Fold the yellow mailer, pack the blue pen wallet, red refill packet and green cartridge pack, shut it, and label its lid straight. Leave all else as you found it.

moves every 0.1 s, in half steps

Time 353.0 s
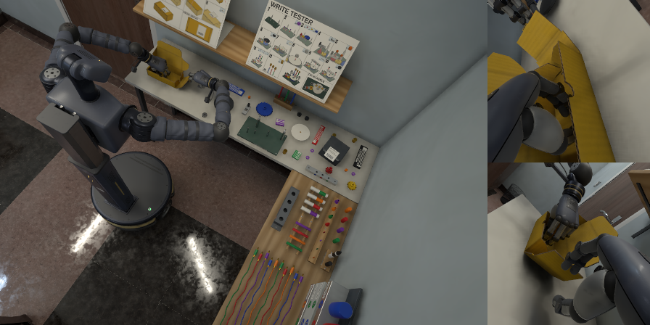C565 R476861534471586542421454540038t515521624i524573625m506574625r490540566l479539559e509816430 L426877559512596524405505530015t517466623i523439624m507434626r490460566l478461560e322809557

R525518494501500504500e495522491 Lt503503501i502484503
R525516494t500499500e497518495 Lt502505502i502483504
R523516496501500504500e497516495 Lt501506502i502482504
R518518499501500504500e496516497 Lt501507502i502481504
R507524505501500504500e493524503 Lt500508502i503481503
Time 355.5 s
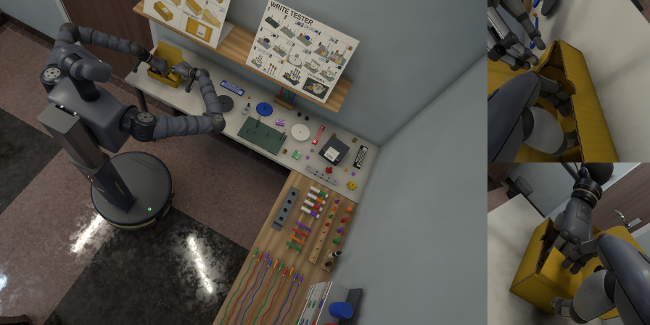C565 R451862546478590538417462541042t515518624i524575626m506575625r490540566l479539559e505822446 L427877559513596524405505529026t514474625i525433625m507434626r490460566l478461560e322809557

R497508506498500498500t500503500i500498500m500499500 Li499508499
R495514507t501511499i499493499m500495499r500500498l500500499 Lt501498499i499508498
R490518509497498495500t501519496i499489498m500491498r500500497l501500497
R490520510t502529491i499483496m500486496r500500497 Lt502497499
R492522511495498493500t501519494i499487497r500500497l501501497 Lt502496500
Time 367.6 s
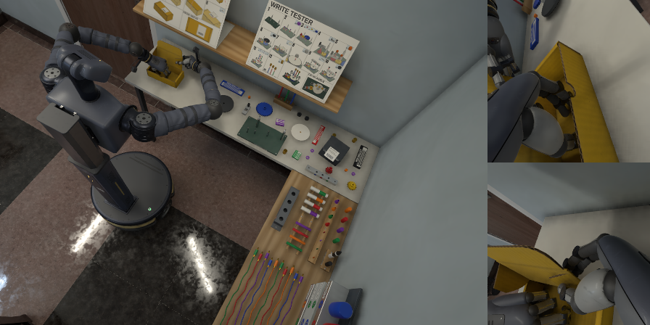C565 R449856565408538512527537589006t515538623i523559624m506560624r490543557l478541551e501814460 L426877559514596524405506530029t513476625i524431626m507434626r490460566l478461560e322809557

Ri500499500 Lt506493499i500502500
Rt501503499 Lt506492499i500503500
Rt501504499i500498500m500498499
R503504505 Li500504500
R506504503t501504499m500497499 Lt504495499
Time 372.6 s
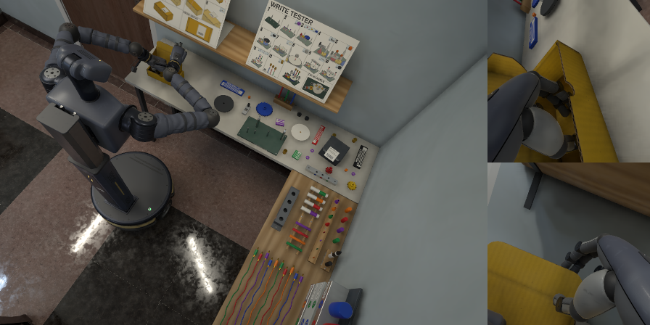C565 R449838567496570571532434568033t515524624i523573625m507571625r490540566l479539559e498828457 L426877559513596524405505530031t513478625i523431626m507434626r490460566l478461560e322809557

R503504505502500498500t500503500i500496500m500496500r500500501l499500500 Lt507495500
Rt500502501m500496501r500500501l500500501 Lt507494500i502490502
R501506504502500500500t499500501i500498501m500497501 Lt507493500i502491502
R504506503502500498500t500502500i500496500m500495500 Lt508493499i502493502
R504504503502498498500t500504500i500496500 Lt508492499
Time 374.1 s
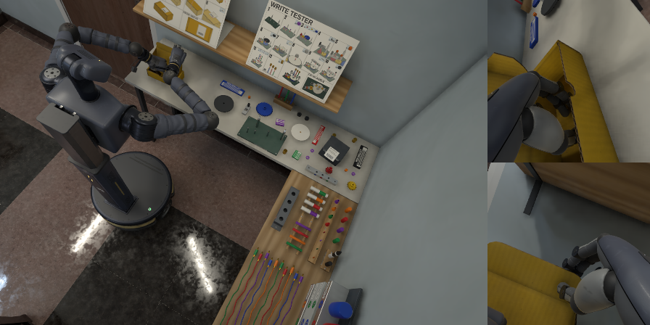C565 R448838566497565576530428563002t516539622i524558624m506554623r490540561l479540555e497831455 L426877559513596524405505529023t517471625i524432626m507434626r490460566l478461560e322809557

Ri498489496m499491496r500500497l500500498 Lt501498500i501499501
Rt501520491r500500497l500500498 Lt501498499i501499500
Rl500500498 Lt500498499i501499500
R505506507502500498500
R509518510509500495500r500501498l500501498 Li501500501
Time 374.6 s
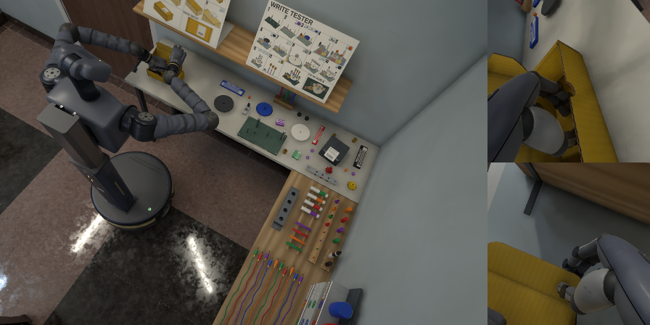C565 R448838567498564577529427562002t516539622i523558624m505553623r491540558l479540552e497832455 L426877559513596524405505529024t517472624i524432626m507434626r490460566l478461560e322809557

R512530514513500494500 Lt500498500
R515540521511500496500 Lt499498500i501501500
R516546525507500497500t499516494i498487496m500490495r499501499l500501499
R516550527503502496500e488520502 Lt499499500
R514552527502502498500t497510496i497485495m500487493r499502499l500501500e487518504 Li501501500
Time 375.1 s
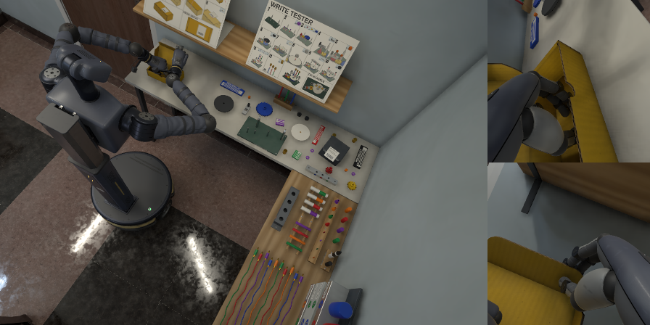C565 R451844572501557582526421555000t518546620i524559625m505556624r490541556l478542551e494837455 L426877559513596524405506529022t516470624i524433625m507434626r490460566l478461560e322809557

R512554524 Lt499500501
R511556520500500500500t497509496m500485491 Lt499501501
R511556516 Li501502501
R510556514500500500500i499488495 Lt498502500i501503500
R510554510500500500500t499512494i499490495m504485491
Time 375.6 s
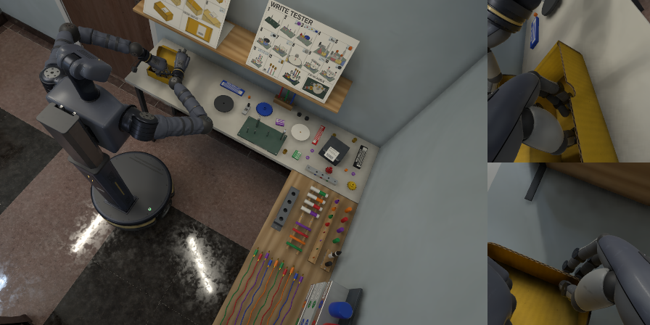C565 R453853576501555583525419553000t515543621i522556624m501555624r490543556l478542551e490843456 L426877559513596524405506529022t516471624i524433626m507434626r490460566l478461560e322809557

R509546508i499491496
R506518501493502503500t499513495i499492497 Lt499502501i501502500
R503486496489502504500t499510497i499494498m503488494
R501470492487500506500t500503499i499498499m501496498e525462506
R501468492487500506500t500500499i499500500m499500500
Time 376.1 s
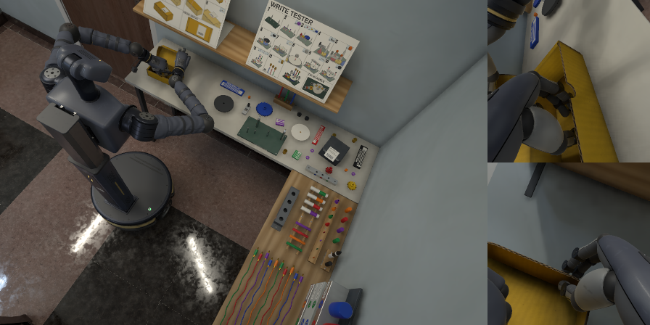C565 R453853576500559581527422557000t516542622i523556624m505555624r490543556l478542551e492841456 L427877559513596524405506529022t515471624i524434625m507434626r490460566l478461560e322809557

R501470496487500506500t499498500i500501500m497502500
R501476496485500506500t499500500i500499500m499500500 Lt499503501
R499478496485500508500t499499500i500500499m499501500 Li500502500
R498478498487500506500t499496500i500503499m499503500 Lt499503500
R500478498489500506500t499482501i501515500m500514501r500498504l501498503
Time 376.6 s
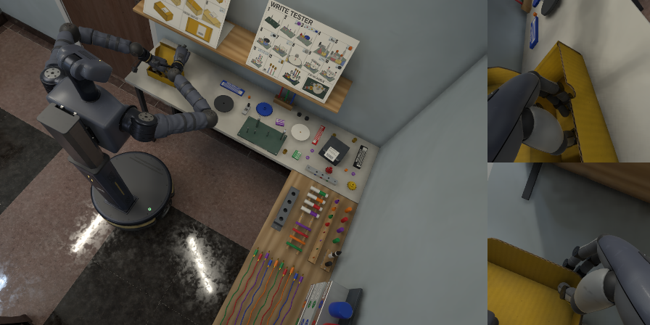C565 R452845574496568573531431566004t515539622i523558624m502558624r490543556l478542551e496832458 L427877559513596524404505529022t515471625i524434625m507434626r490460566l478461560e322809557

R503476494489500506500t500476501i501518501m501516501r500499504l500499503 Lt499503500
R516474480489500504500t500483502i500512502m503513501r500498507l500499504e523460486
R532472467489500504500t500493501m503506500l500499502 Lt499503501
R537472464491500505500t500500501m503503500r500499505l501498504
R532476469493500503500r500500502 Li501501500
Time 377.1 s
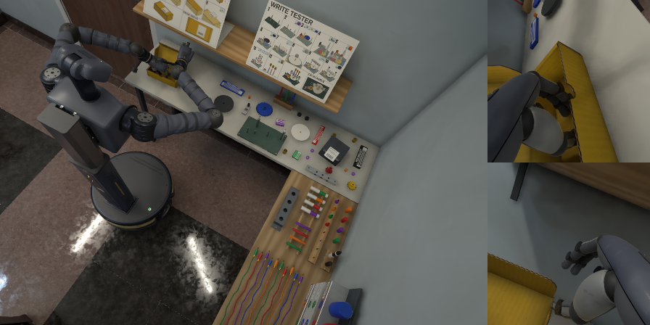C565 R458837566493574567534439572042t515518624i523575626m505574625r490540564l478540556e502822453 L427877559513596524405506529023t514472624i523435625m507434626r490460566l478461560e322809557

R519488485494500501500r500500502l501499503 Lt500503501
Ri500501500m501500500
hold
Rl500501501
R505506505t500496500i500504500m500504500 L491528505
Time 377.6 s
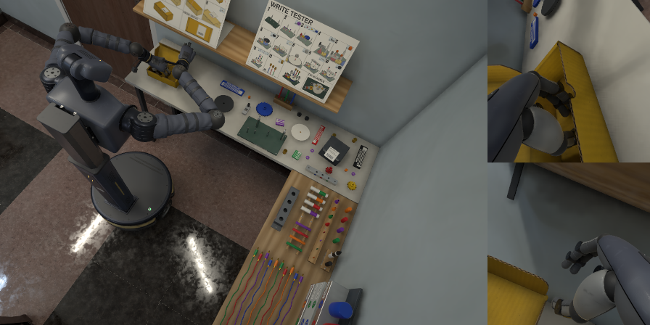C565 R460835563493576565534441573042t515519625i523575626m506575625r490540566l479539559e504820450 L427877559513596524405505529022t515471624i524434625m507434626r490460566l478461560e322809557

R520512499496500501500t500493500i500507500m500507500 L491512505t500504501
R540522491490502500500 L491492503t500499500i500505500m500504499
R562532482484506497500t500496500e516480466 L492470499496496499500t501489497i499506498m500506498r500500499l500500499
R575536474483508495500e517476462 L495446493495492493500t502477493i498509497m499510496r500500497l501500497
R584538470480508497500e515476460 L492438485490486488500t503474490i498511496m499511495
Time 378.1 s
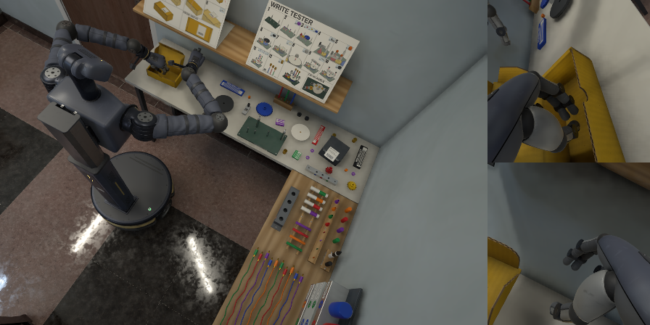C565 R475843559497583555537450578055t515512625i523582626m506582625r490540566l479539560e507817443 L425869558514597521404508525000t516457620i523442623m506443622r490460564l479461558e319806557

R586542472478506496500e512478464 L485440479485476483500t499507503i501498502m500497502r500500501l500500501
R587542478478506496500e509480473 L463452467482466487500t499517506i501493503m501491504l500500502
R588540482478508496500e507478481 L440464459481458493500t499517505i501492502m501490503
R590538483476508496500 L426470467482452499500t500518501i500486500m500486501r500500501
R590538483476508498500 L422472483483450503500t500518500i500483500m500483500
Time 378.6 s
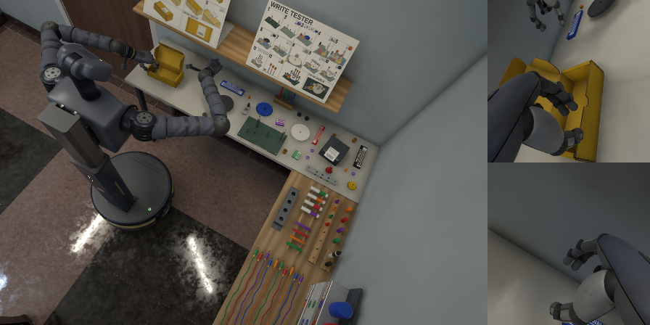C565 R500855552503593536541466585055t515512625i523582626m506582625r490540566l479539560e509811436 L411857550516598511403517486031t515476625i524430625m507430625r490460566l479461559e303806553

R590540485478510498500 L423468513485448506500
R592540485478510496500 L426466542487450506500
R590540483476508496500 L425464558488450508500e451474478
R590536481476506498500 L423464560488450510500e457470479
R590534475475506504500 L423464558488452508500e459474479
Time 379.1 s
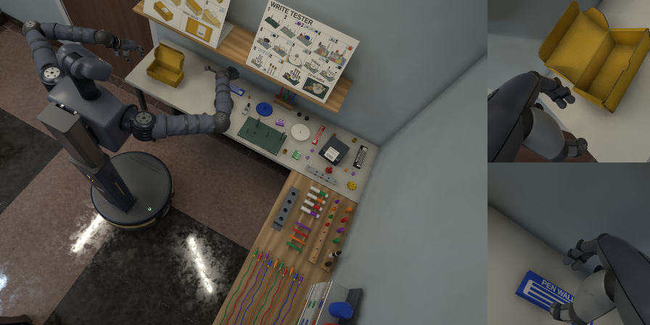C565 R523864547506598516547483587055t515512625i523582626m506582625r490540566l479539560e509808438 L392848560507600506417509445052t515486625i524420626m507419625r490460566l479461559e287801547

R584530470476504508500e496498510 L427464559490452509500e467478480
R570522471481502507500e497498516 L439468548492460509500
R550514478485500506500e497494516 L456476535493472507500
R525508486 L476488520495484503500
hold
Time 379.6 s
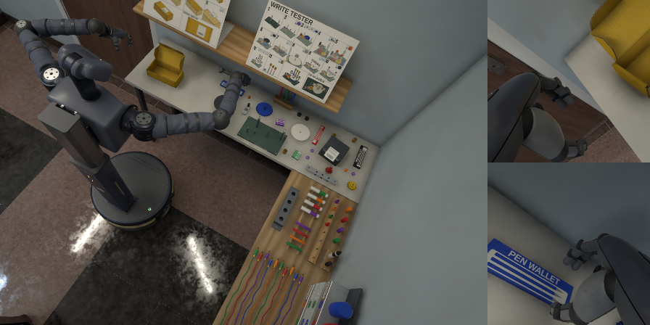C565 R539870540500600500549500587055t515512625i523582626m506582625r490540566l479539560e509807442 L377841572500600499439500421052t515486625i524420626m507419625r490460566l479461559e281797543

hold
R500500500
hold
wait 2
R499498496
hold
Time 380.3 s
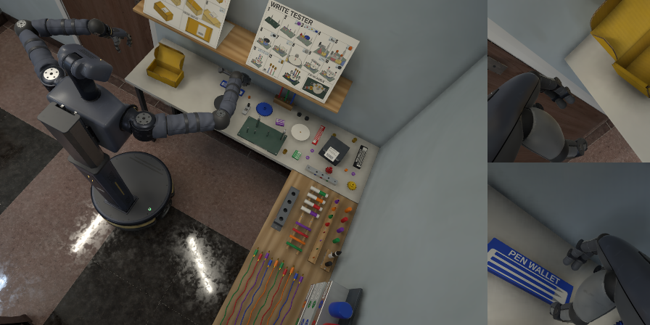C565 R539870540500600500549499587055t515512625i523582626m506582625r490540566l479539560e509807441 L377841571500600500439500421052t515486625i524420626m507419625r490460566l479461559e281797543

R498498498
hold
hold
R500514500
R500528500
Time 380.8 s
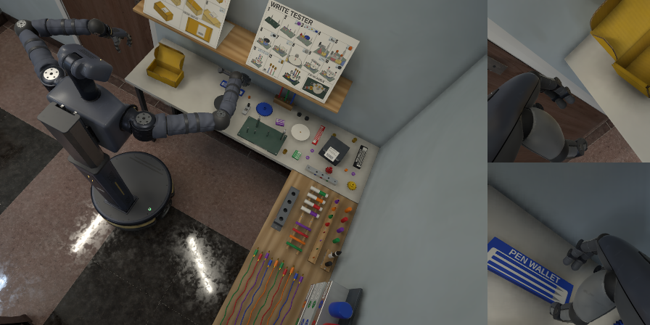C565 R539871539500600501549499587055t515512625i523582626m506582625r490540566l479539560e509808441 L377841571500600500439500421052t515486625i524420626m507419625r490460566l479461559e281797543

R500532500
R502526500
R500522500
R500518500
R500510500
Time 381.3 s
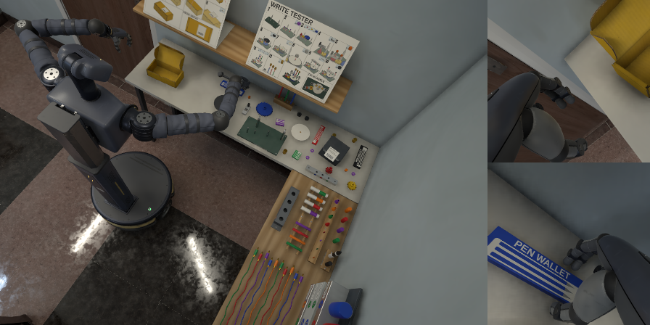C565 R539878540500600501549499587055t515512625i523582626m506582625r490540566l479539560e508811442 L377841571500600500439500421052t515486625i524420626m507419625r490460566l479461559e281797543

hold
Rt500505500i500497500m500496500
Rt500506500i500496500m500495500
Ri500495500m500495500
Rt500505500i500495500m500495500
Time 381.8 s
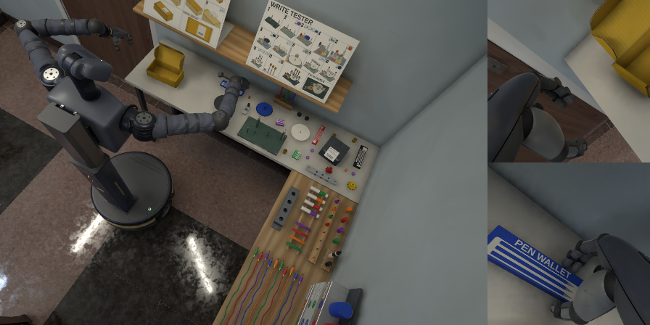C565 R539878539500600500549499587048t515515625i523578626m506577625r490540566l479539560e508811442 L377841571500600500439500421052t515486625i524420626m507419625r490460566l479461559e281797543

Rt500505500i500494500m500495500
Ri500494500m500495500
Rt500505499i500494499m500495500
Rt500505499i500493499m500495500
Rt500502500i500498500m500499500
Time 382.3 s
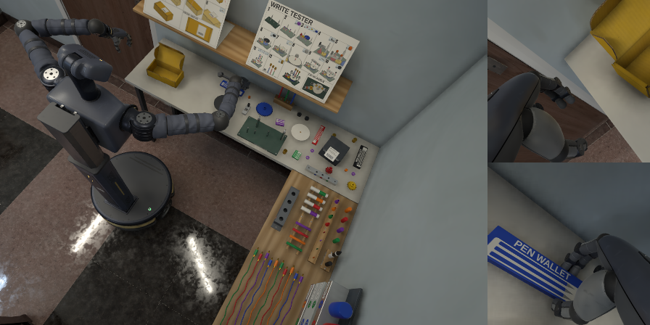C565 R539878539500600500549499587039t515516624i524570625m506570625r490540566l479539560e508811442 L377841571500600500439500421052t515486625i524420626m507419625r490460566l479461559e281797543

Rt501508499i500497499m500498499r500500499l500500499 L500500500
Rt501515498i500495499m500496498r500500497l500500497
Rt502518497i499493499m500494498l501500497
Rr500500497
Rt501518497i499491498m499492498r500500497l501501498
Rt501517497l500500498
Rr500500497l500500498
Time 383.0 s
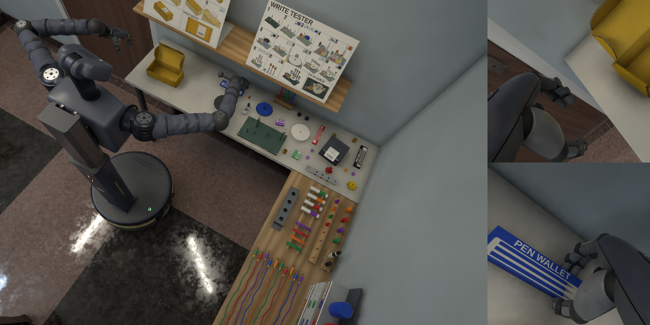C565 R539878540500600501549499587037t515518624i524570626m506570625r490540561l479540555e508811442 L377841571500600500439500421052t515486625i524420626m507419625r490460566l479461559e281797543

Rr500501497l500500498
R500500500
R500488500m500493498r500501498l500501498
R498474500
R490466498
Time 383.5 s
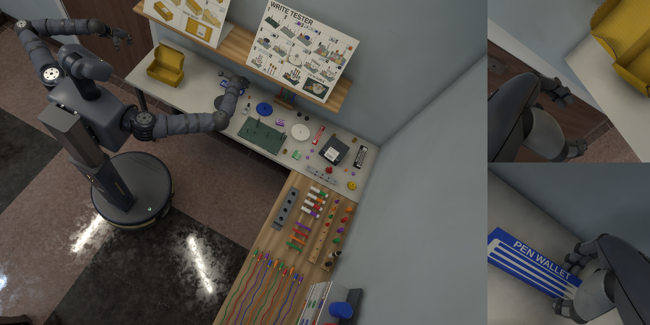C565 R539876539500600500549500587037t515518624i524570625m506570625r490541558l478541553e508810442 L377841571500600500439500421052t515486625i524420626m507419625r490460566l479461559e281797543

R476466496503500496500r500501499l500501499
R448468493505500493500
R419470488508500489500
R403470484510500488500t502517497r500501499
R399470485513498486500
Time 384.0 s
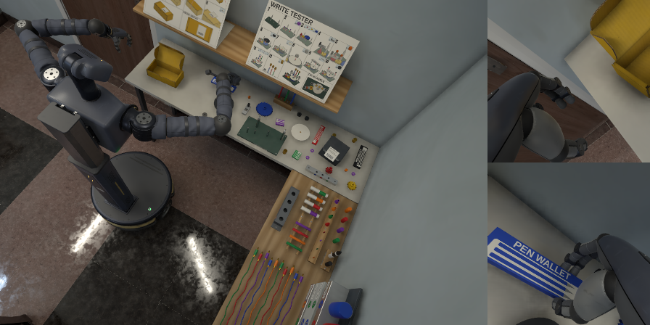C565 R525868538507600505548492587037t514518624i524570625m506570625r490542557l478542551e510807433 L377841571500600499439500421052t515486625i524420626m507419625r490460566l479461559e281797543

R397470485513498486500e503492480
R397470485510500488500e501496492
R397470487510500488500e499504506
R395470486511500486500e496508522
R397470485511500486500e495510532
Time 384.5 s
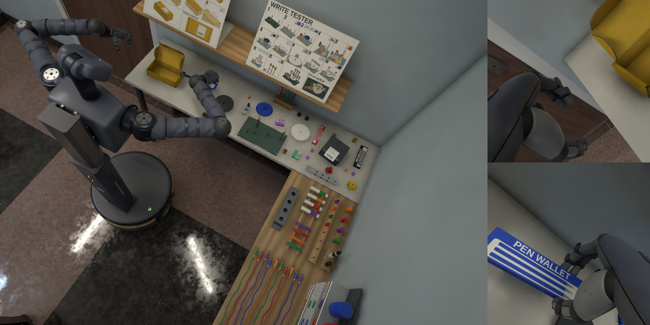C565 R494858533522596518545474585037t515518624i524570625m506570625r490542556l478542551e510807432 L377841571500600500439500421052t515486625i524420626m507419625r490460566l479461559e281797543

R399470487511500486500e492508545
R397474487508500487500e488510561
R398474493506498489500e479510578
R399480509499498492500e469508598
R404488530489500496500e456504616
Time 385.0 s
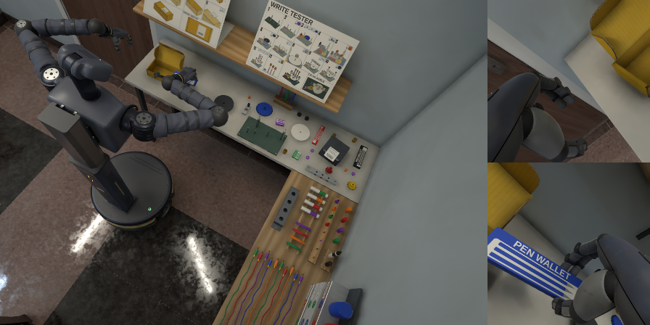C565 R467851532533591524541463583037t515518624i524570625m506570625r490542556l478542551e506810451 L377841571500600500439500421052t515486625i524420626m507419625r490460566l479461559e281797543

R412498554477500502500e443498620
R421506570470500509500e437492611
R426510575466500510500
R431510573466500510500
R441508561474500510500
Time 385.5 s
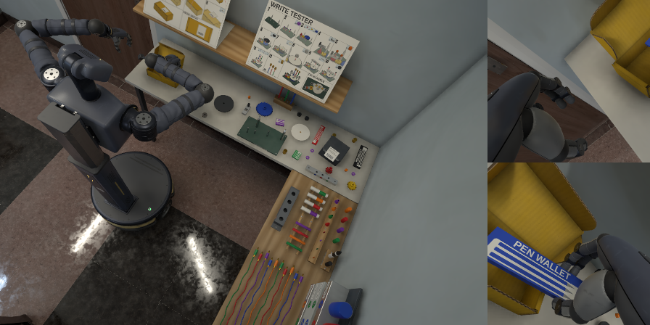C565 R445852549527596498543490590037t515518624i524570625m506570625r490542556l478542551e487809481 L377841571500600500439500421052t515486625i524420626m507419625r490460566l479461559e281797543

R456508545480498509500
R478504523
R495500505498500502500
hold
R502500500502500500500
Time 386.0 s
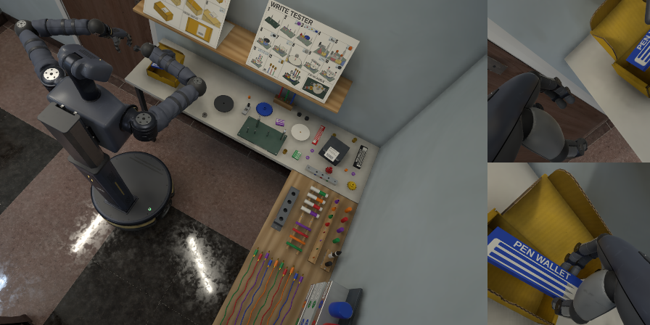C565 R438853555523597488543501590037t515518624i524570625m506570625r490542556l478542551e480809487 L377841571500600500439500421052t515486625i524420626m507419625r490460566l479461559e281797543

R500502500
R498518500
R496534501502500502500
R496546501e498518498
R498552500
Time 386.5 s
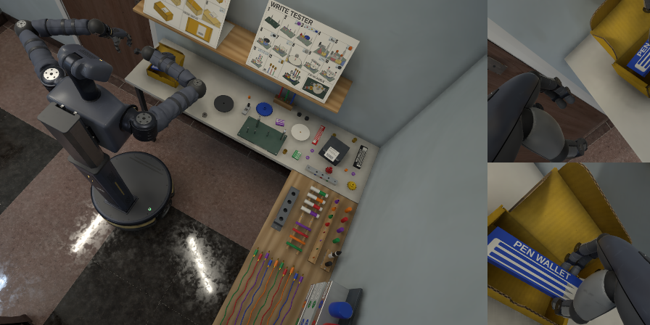C565 R438860555522597490542500591037t515518624i524570625m506570625r490542556l478542551e480812487 L377841571500600500439500421052t515486625i524420626m507419625r490460566l479461559e281797543

R498544500
R498534500
R500526498
R500522498
R500514500
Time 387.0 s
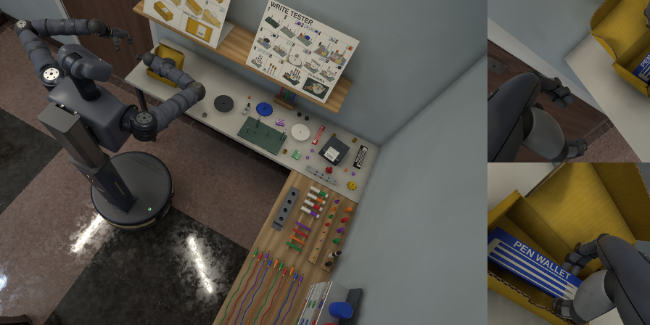C565 R437870555522597490542500591037t515518624i524570625m506570625r490542556l478542551e479817486 L377841571500600500439500421052t515486625i524420626m507419625r490460566l479461559e281797543

R500504500
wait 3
Rt501513498i499493499m500494498
Rt500504500i500498500m500498500
Rt500499500i500501500m500501500
Rt500498500i500502500m500502500
Rt500497500i500503500m500503500
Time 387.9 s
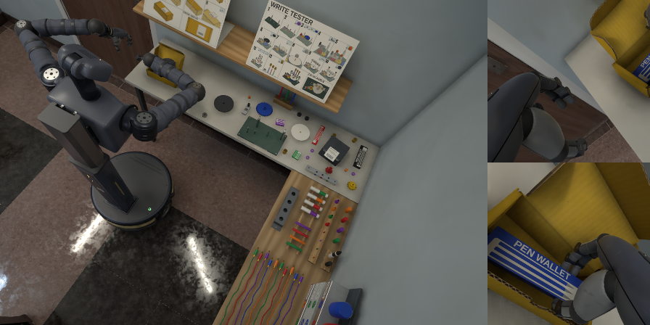C565 R437870555522597490543500590040t515517625i524572626m506571625r490542556l478542551e479818486 L377841571500600500439500421052t515486625i524420626m507419625r490460566l479461559e281797543

Rm500503500
Rm500503500
Rt500497500m500503500
Rm500503500
Rt500496499m500504500
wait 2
R500498500t501495500m500504501
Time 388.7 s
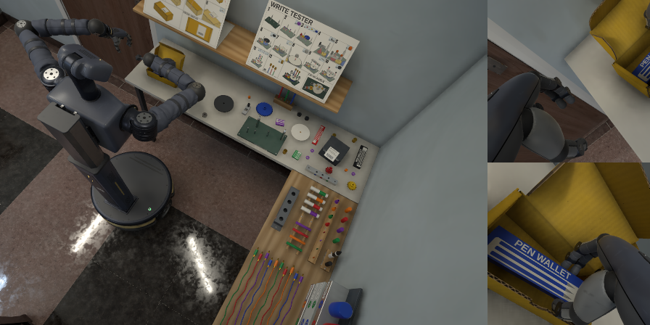C565 R437870555522597490543500590042t514516624i524574626m506572625r490542556l478542551e479818486 L377841571500600500439500421052t515486625i524420626m507419625r490460566l479461559e281797543

R500480500m500505501
R500458500
R502440498t500499500i500502499m500503500r500500501l500500501
R505432495500500502500t500504501m500499500r500500503l501498503e510462500
R521436481501498504500t500505501i500502500r500499503l500499503e530466481
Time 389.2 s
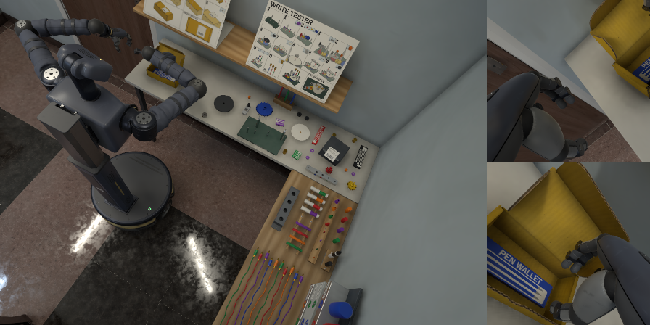C565 R438856554521597490542500591047t515514624i524575625m506577625r490542558l478541553e481812486 L377841572500600500439500421052t515486625i524420626m507419625r490460566l479461559e281797543

R543448465503496507500t500505500r500498507l501498505e552478456
R560464447503496509500r500499505l500500503e566486436
R571474439504494511500l500500503e573492415
R574478435504492513500r500500502l500500502e572498401
R574482435504494513500r500500502e565496393
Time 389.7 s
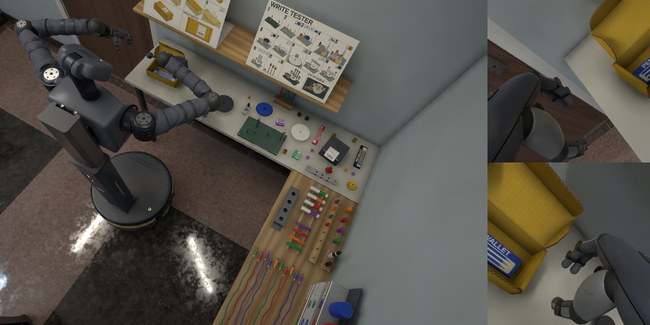C565 R456848539512599495537500593043t515518624i524576626m506576625r490541564l478540558e498808467 L377841571500600500439500421052t515486625i524420626m507419625r490460566l479461559e281797543

R574480435504494511500
R574480435504492511500r500500501l501500501
R574482435504492511500
R571482439502494511500
R557484451503496509500
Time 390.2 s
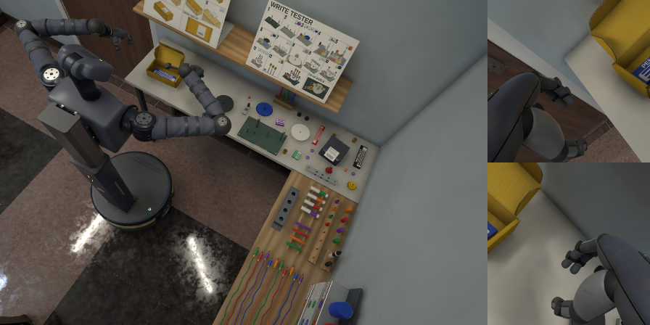C565 R475842522502600500531500595043t515518624i524576626m506576625r490541566l479540559e510806434 L377841571500600500439500421052t515486625i524420626m507419625r490460566l479461559e281797543

R541488464503496507500l500499500
R521494481
hold
hold
hold
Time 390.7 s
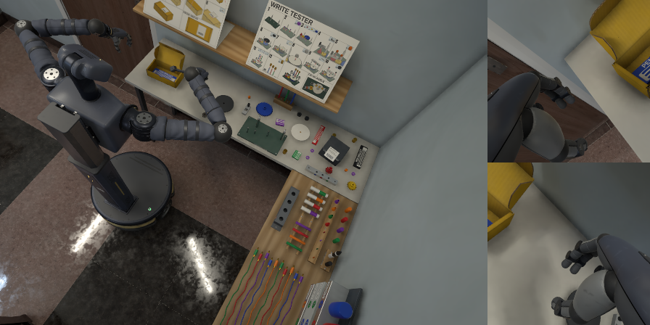C565 R479841519500600501530499595043t515518624i524576626m506576625r490540566l479539559e511805424 L377841571500600500439500421052t515486625i524420626m507419625r490460566l479461559e281797543

hold
Le500514502
Re500498500 Le502532502
Le502540500
Le504542501
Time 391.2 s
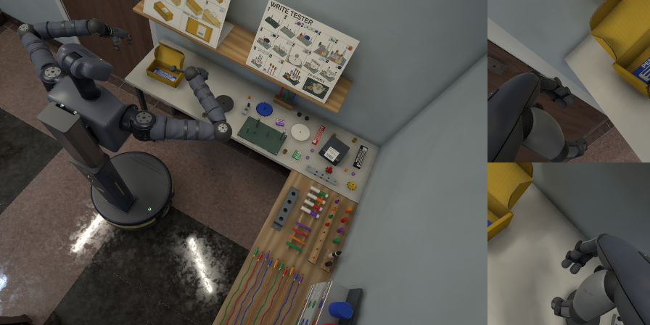C565 R479841519500600501530499595043t515518624i524576626m506576625r490540566l479539559e511804425 L377841572500600499439500421052t515486625i524420626m507419625r490460566l479461559e282802543

Le506540501
Le508542501
Le508546499
Le514544500
Le514548498
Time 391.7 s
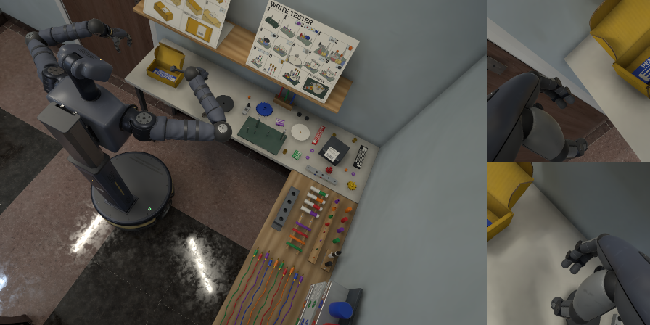C565 R479841519500600501530499595043t515518624i524576626m506576625r490540566l479539559e511805425 L377841571500600500439500421052t515486625i524420626m507419625r490460566l479461559e284814543

Le517552497
Le521550497
Le523552496
hold
Le506514499
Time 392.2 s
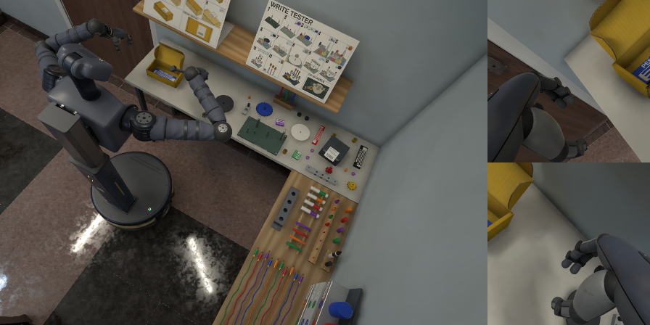C565 R479841519500600501530499595043t515518624i524576626m506576625r490540566l479539559e511805425 L377841572500600499439500421052t515486625i524420626m507419625r490460566l479461559e289827542

hold
hold
hold
hold
B500500498
B500500494
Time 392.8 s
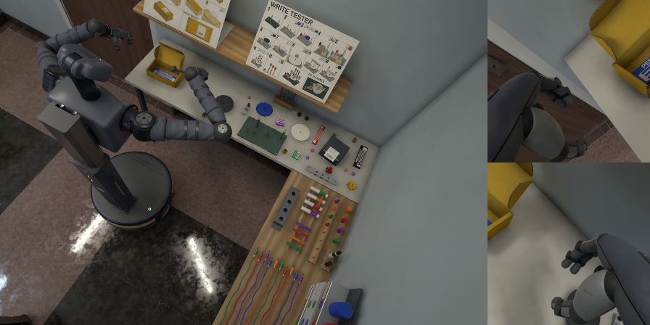C565 R479841518500600501530499595043t515518624i524576626m506576625r490540566l479539559e511805424 L377841571500600500439500421052t515486625i524420626m507419625r490460566l479461559e290827543

L500500500 B500500488
B500500483
B500500478
B500500473
R500500498 L502500500 B500500469
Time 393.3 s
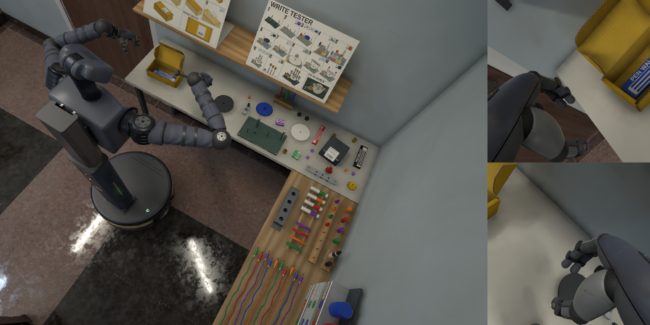C565 R486841509500600500538499593043t515518624i524576626m506576625r490540566l479539559e510805415 L389841570500600500433500426052t515486625i524420626m507419625r490460566l479461559e297827548

B500500465
B500500460
B500500455
B500500451
B500500448
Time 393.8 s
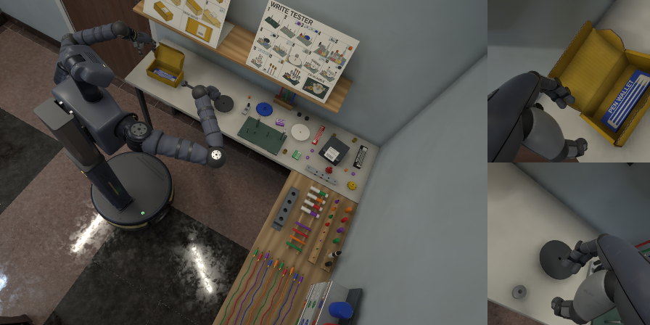C565 R495841491500600500551499586043t515518624i524576626m506576625r490540566l479539559e505805392 L409841566500600499422500437052t515486625i524420626m507419625r490460566l479461559e317827558

R500500498 L500500498 B500500444
B500500440
B500500437
R500500498500502502500 B500500434
B500500430
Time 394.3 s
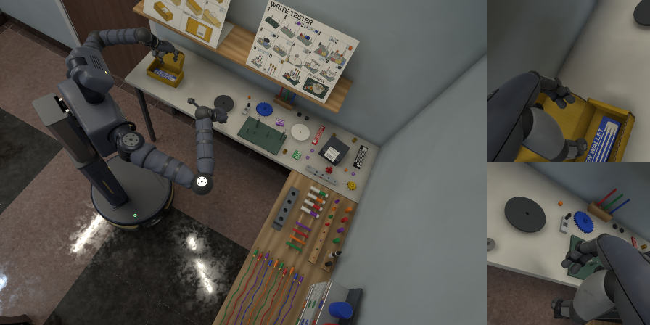C565 R506841457500600500572500569043t515518624i524576626m506576625r490540566l479539559e491805362 L442841552500600499409500459052t515486625i524420626m507419625r490460566l479461559e347827567

R500498500500500500500 B500500427
L500498498 B500500425
B500500423
B500500421
L500500500 B500500419
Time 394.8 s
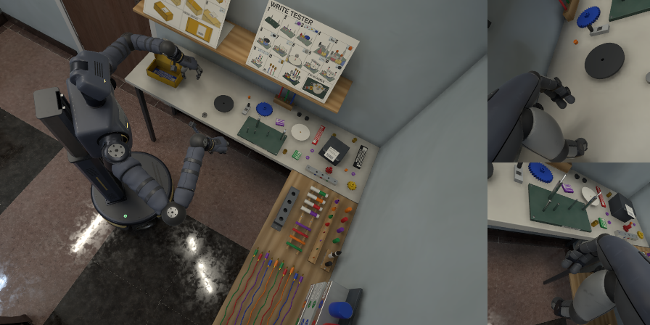C565 R507841416500600500589500545043t515518624i524576626m506576625r490540566l479539559e466805330 L473841526500600500401500488052t515486625i524420626m507419625r490460566l479461559e387827568

B500500418
B500500417
B500500416
B500500414
R498500498 B500500414
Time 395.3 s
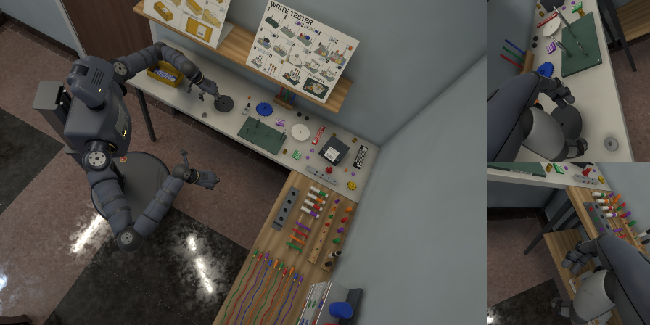C565 R494841373500600500599500514043t515518624i524576626m506576625r490540566l479539559e428805305 L497841488500600500402500520052t515486625i524420626m507419625r490460566l479461559e429827556

B500500414
B500500415
B500500416
B500500416
B500500417
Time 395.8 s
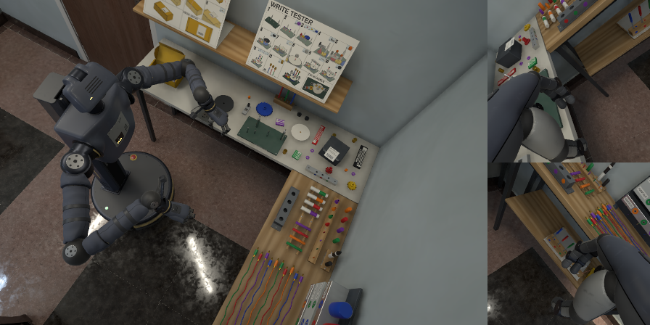C565 R468841337500600500598500482043t515518624i524576626m506576625r490540566l479539559e383805294 L508841444499600500414500550052t515486625i524420626m507419625r490460566l479461559e465827531

B500500419
B500500421
B500500422
B500500425
B500500428
